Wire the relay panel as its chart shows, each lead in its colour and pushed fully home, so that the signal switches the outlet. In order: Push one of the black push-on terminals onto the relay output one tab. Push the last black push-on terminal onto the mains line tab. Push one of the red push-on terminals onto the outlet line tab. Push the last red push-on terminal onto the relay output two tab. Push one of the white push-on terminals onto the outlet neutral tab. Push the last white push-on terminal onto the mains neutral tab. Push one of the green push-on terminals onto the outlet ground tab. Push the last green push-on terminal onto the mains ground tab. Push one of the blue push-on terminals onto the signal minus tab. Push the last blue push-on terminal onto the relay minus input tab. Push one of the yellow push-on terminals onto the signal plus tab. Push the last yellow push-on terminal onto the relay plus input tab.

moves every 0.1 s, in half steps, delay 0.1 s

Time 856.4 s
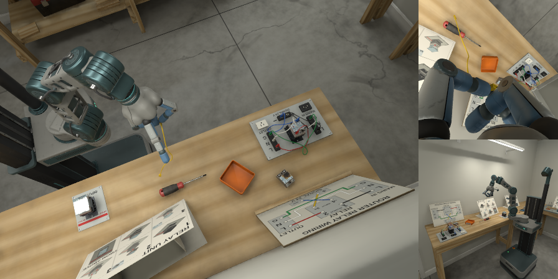C568 R450688340528596496593474528001t500491633i476500599m500512632r369500631e373662362

hold
hold
hold
hold
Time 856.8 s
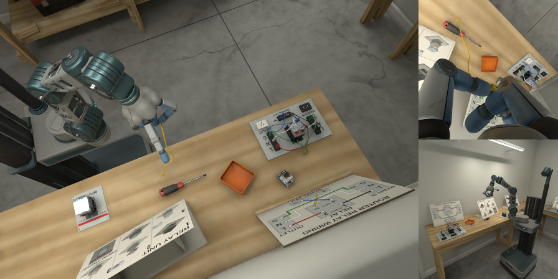C568 R450688340528596496593474528001t500491633i476500599m500512632r369500631e373662362

hold
hold
hold
hold
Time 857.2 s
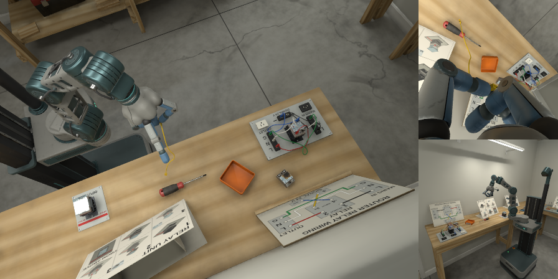C568 R450688340528596496593474528001t500491633i476500599m500512632r369500631e373662362

hold
hold
hold
hold
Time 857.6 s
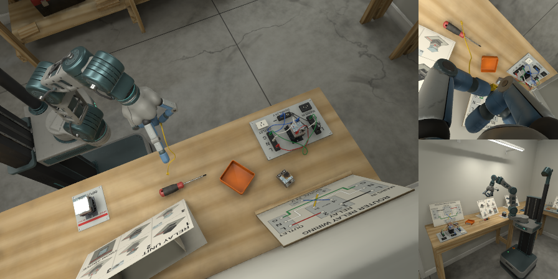C568 R450688340528596496593474528001t500491633i476500599m500512632r369500631e373662362

hold
hold
hold
hold
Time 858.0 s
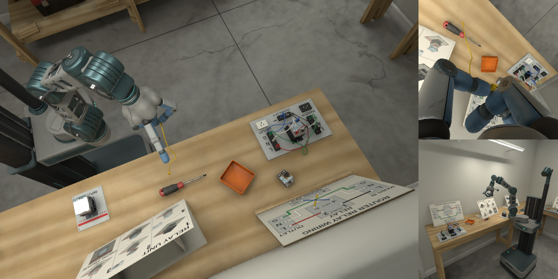C568 R450688340528596496593474528001t500491633i476500599m500512632r369500631e373662362

hold
hold
hold
hold
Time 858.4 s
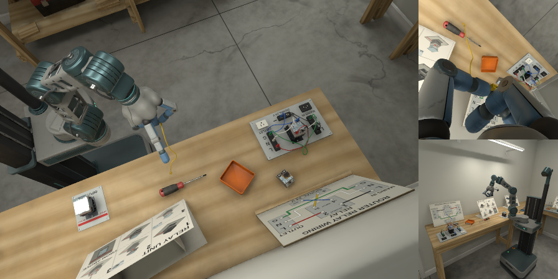C568 R450688340528596496593474528001t500491633i476500599m500512632r369500631e373662362

hold
hold
hold
hold
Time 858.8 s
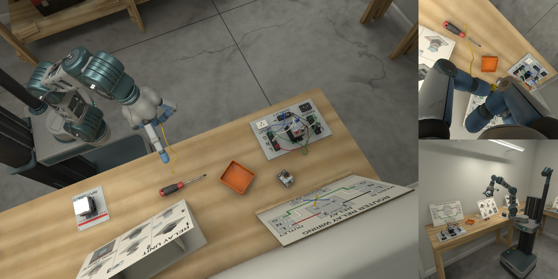C568 R450688340528596496593474528001t500491633i476500599m500512632r369500631e373662362

hold
hold
hold
hold
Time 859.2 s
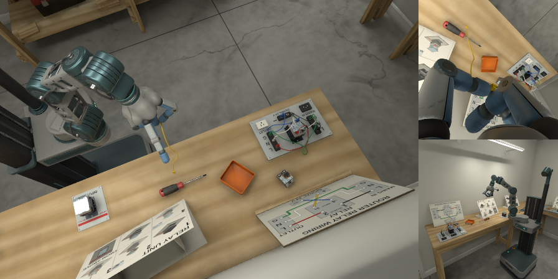C568 R450688340528596496593474528001t500491633i476500599m500512632r369500631e373662362

hold
hold
hold
hold
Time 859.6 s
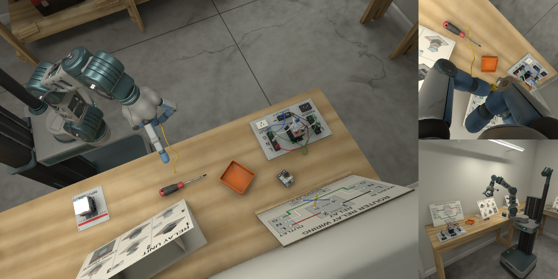C568 R450688340528596496593474528001t500491633i476500599m500512632r369500631e373662362

hold
hold
hold
hold
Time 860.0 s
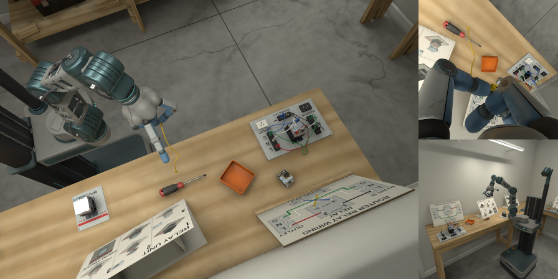C568 R450688340528596496593474528001t500491633i476500599m500512632r369500631e373662362

hold
hold
hold
hold
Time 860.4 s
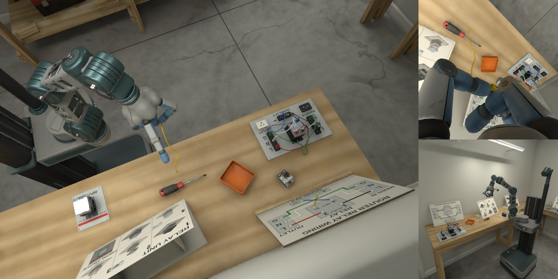C568 R450688340528596496593474528001t500491633i476500599m500512632r369500631e373662362

hold
hold
hold
hold
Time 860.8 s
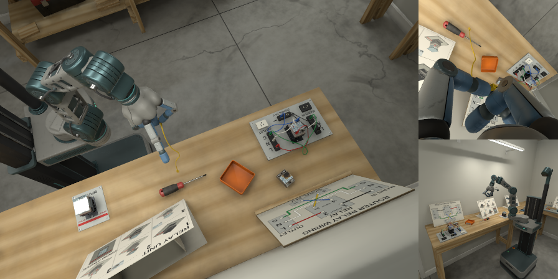C568 R450688340528596496593474528001t500491633i476500599m500512632r369500631e373662362

hold
hold
hold
hold
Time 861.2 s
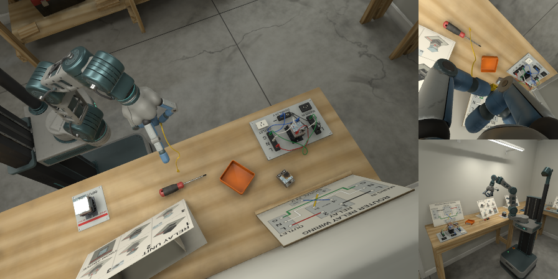C568 R450688340528596496593474528001t500491633i476500599m500512632r369500631e373662362

hold
hold
hold
hold
R498506504
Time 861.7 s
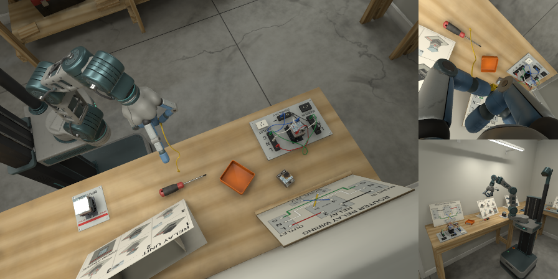C568 R450688340528596496593474528001t500491633i476500599m500512632r369500631e373662362

R499516508498496501500
R499528518500494503500
R501540524499492506500
R504546527499490506500
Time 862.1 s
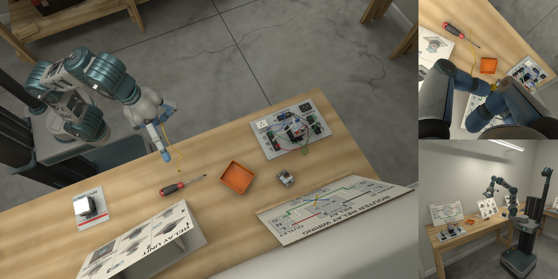C568 R449691342527596496592475530001t500491633i476500599m500512632r369500631e371662363

R508548529499490506500
R518548526499494506500
R530546525500496503500
R541546526500498503500
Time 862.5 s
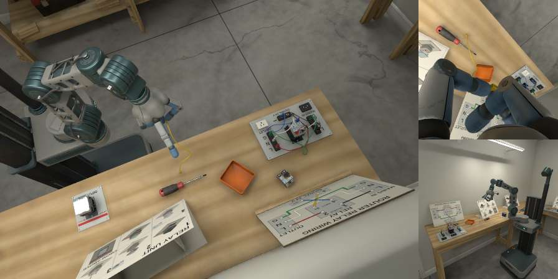C568 R451701347523597497591479535001t500491633i476500599m500512632r369500631e371662363

R546544522500500503500
R551542526500500503500
R551542526
R546546522500500503500
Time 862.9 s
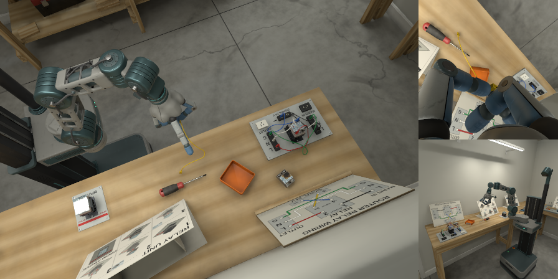C568 R461711353520598497591482536001t500491633i476500599m500512632r369500631e378664359

R543548522500500503500e546522497
R541554526498500504500
R535556521499500506500
R532558521499500506500
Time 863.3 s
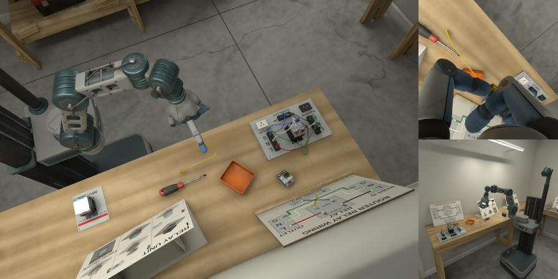C568 R470722358517598496592485536001t500491633i476500599m500512632r369500631e388668359

R532558521498500507500
R529558520498500507500
R527558522499500506500
R520556522498500504500
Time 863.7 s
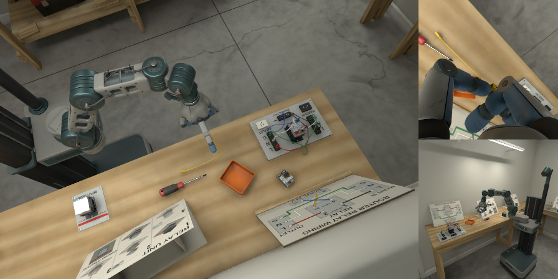C568 R476735362512599494593491536001t500491633i476500599m500512632r369500631e397673362

R512554521497500502500
R506554523497500502500
R500554523496500501500
R499552521
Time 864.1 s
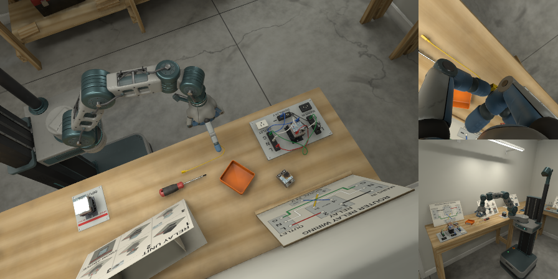C568 R479747367509599493593495536001t500491633i476500599m500512632r369500631e403677365

R499552521497500500500
R498552520497500502500e512518508
R499552521497500502500
R499550521497500500500
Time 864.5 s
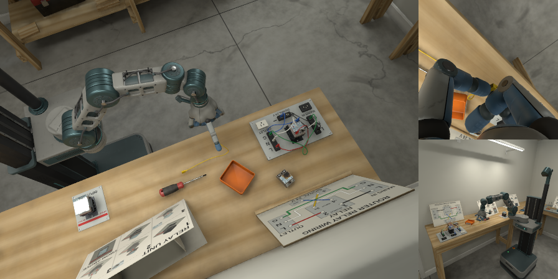C568 R479758371507599490593497536001t500491633i476500599m500512632r369500631e405679367

R498548520497500500500
R498542517498500501500
R497536515
R494534515
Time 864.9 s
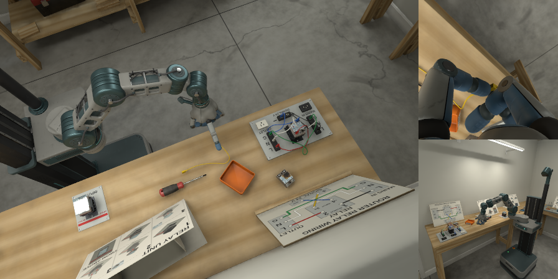C568 R479768375507599488593498536001t500491633i476500599m500512632r369500631e407682370

R494530512500500500500
R496530511
R496530514501500502500
R496530514
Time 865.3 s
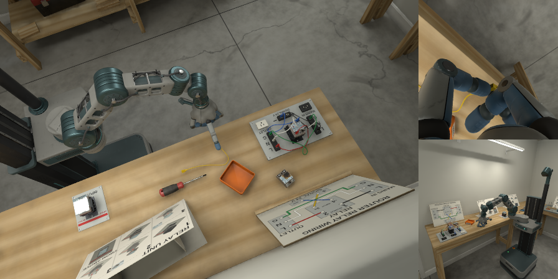C568 R478775378506599488593499536001t500491633i476500599m500512632r369500631e409684371

R494528512
R494528512501500502500
R496526511
R498520507
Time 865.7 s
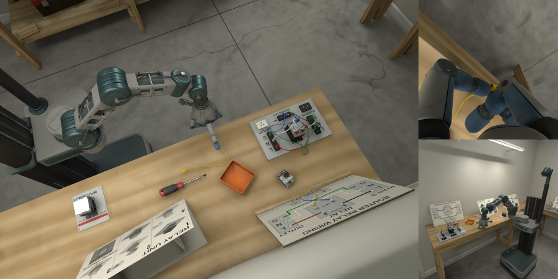C568 R476781381505599488593499536001t500491633i476500599m500512632r369500631e410686372

R497512505
R498506501
hold
R500500500
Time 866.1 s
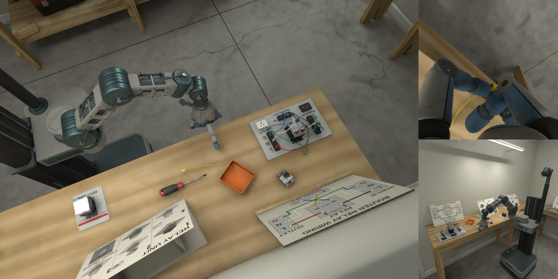C568 R476784382505599489593500536001t500491633i476500599m500512632r369500631e411687373

hold
hold
hold
hold
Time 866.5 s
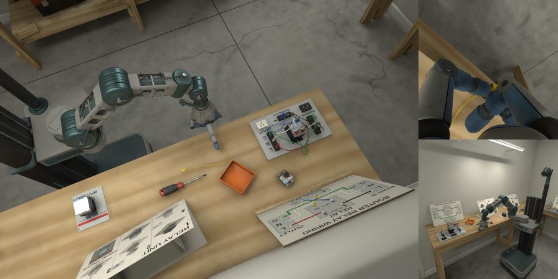C568 R476784382505599489593499536001t500491633i476500599m500512632r369500631e411687373

Rt500503501m500504503
hold
Rt500503501m500504503
Rt500502502m500503503
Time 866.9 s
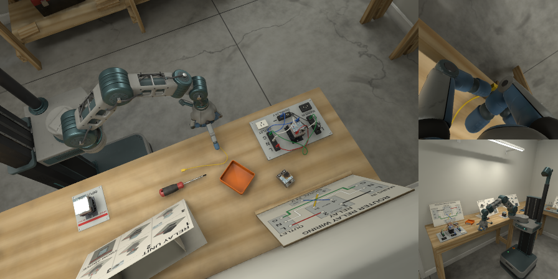C568 R476784382505599489593499536002t500493634i476500599m500514634r369500631e411687373

Rt500499503m500498501
Rt500497504m500498501
Rt500496504
Rt500497504m500498501
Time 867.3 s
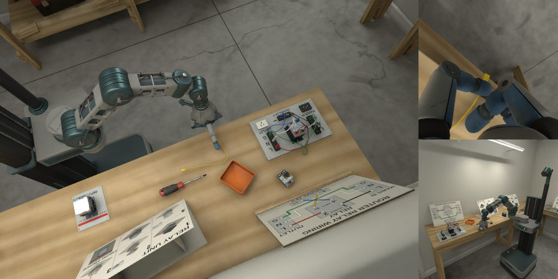C568 R476784382505599489593499536002t500494636i476500599m500515636r369500631e411687373

Rt500498503
Rt500498503m500498500
Rt500498503m500498500
Rt500498503
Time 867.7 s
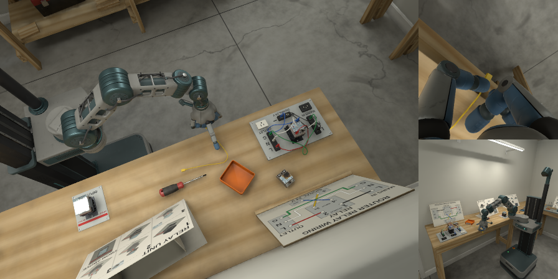C568 R476784382505599489593499536004t500490641i476500599m500513637r369500631e411687373

Rt500498503m500498500
Rt500498503m500498500
Rt500498503
Rt500492508m500498503r502500502
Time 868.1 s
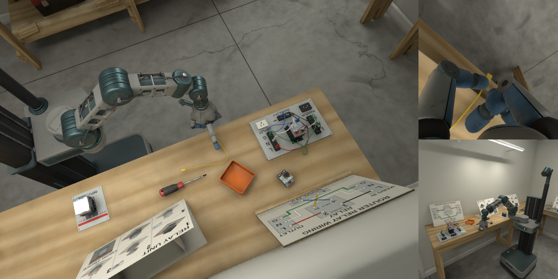C568 R476784382505599489593499536004t500487645i476500599m500511637r369500631e411687373

R500500500498500501500t500492508m500499503
R500498500496500501500t500492507m500500503r503500503
R501498502494500502500t500493506m500502504r503500503
R501498502494498502500m500503504
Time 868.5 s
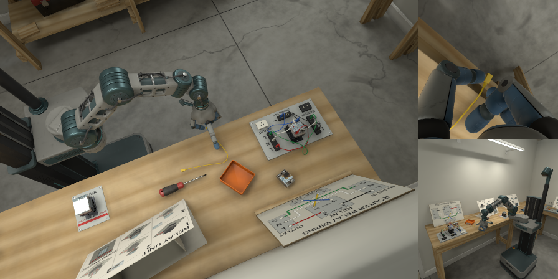C568 R476784382504599487593500536011t500479653i476500599m500509639r371500633e411687374

R500498500491498502500m500503504
R502496499488498502500t500499501m500503504r501500501
R501496502487498503500m500503504
R501498502488498504500m500503504
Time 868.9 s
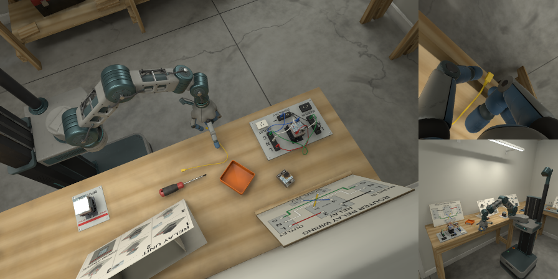C568 R476784381503598482593504537020t500474657i476500599m500513644r373500635e412688377

R500498500490500503500m500503504
R501498502491500502500m500503504
R500498503493498501500m500503504
Rm500504504
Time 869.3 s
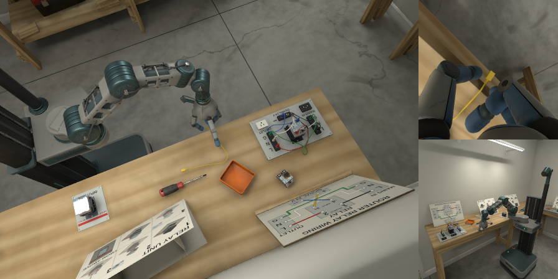C568 R476783382501597475592509537024t500474658i476500599m500516649r373500635e414690382

R499500498496500501500m500504504
Rm500504504
Rm500504504
Rm500505504
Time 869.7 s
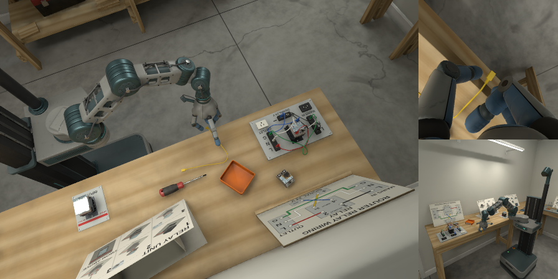C568 R476783382501596472592510538028t500474658i476500599m500521654r373500635e414690384

hold
hold
R502502499
R503504498
R502508496
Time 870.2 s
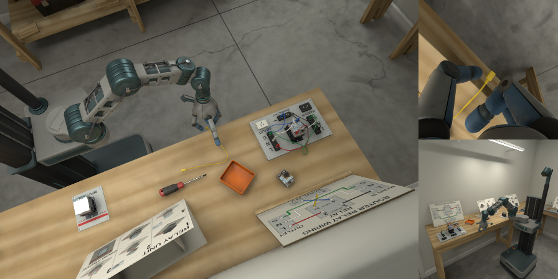C568 R476783381501596472592510537033t500474658i476500599m500526657r373500635e414690384

R503508495
R502508493
R502506496
hold
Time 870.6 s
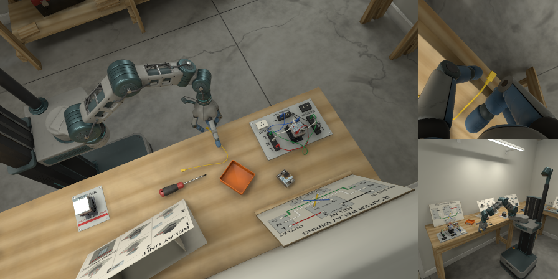C568 R477785380501596472592510538033t500474658i476500599m500526658r373500635e415691384

hold
hold
Rt500509502m500493500
Rm500492499
Rt500510501m500491499
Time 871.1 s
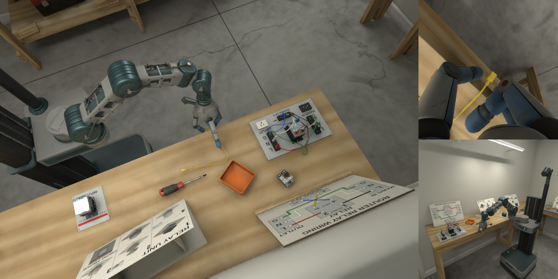C568 R477785380501596472592510537027t500478659i476500599m500523658r373500635e415691383

Rt500511498m500490497
Rm500490497
Rm500490496
Rm500490496
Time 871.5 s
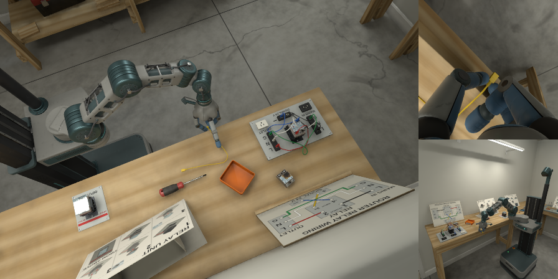C568 R477785380501596472592510537004t500489658i476500599m500512655r373500635e415691383

Rt500503498m500490496
Rt500504497m500490496
Rt500506496m500490495
Rt500509495
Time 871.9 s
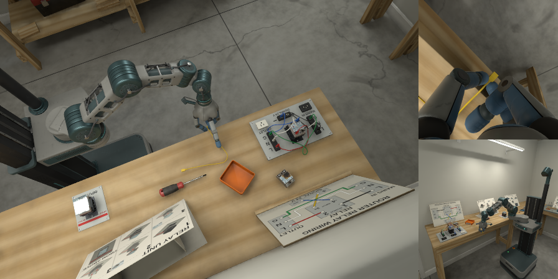C568 R477785380501596472592510537002t500488658i476500599m500508655r373500635e415691383

Rt500511494
Rt500513494
R500496500
R500490500502500499500
